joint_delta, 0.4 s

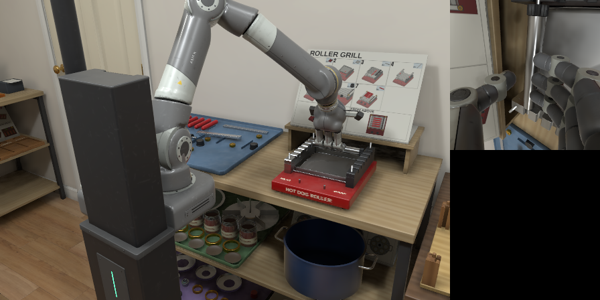R joints -9 27 -51 115 60 50 73, 612 -247 119, 57 5 -82, -82 -6 -57, 22, tips 0 -25 175, 30 20 178, 0 20 178, -30 19 178. Torso joints 697. Base. Camera -592 -725 620, 72 58 -39, 61 -79 -5

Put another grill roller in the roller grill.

R463466478508460491546504t500499501i500504500m500504500r500504500
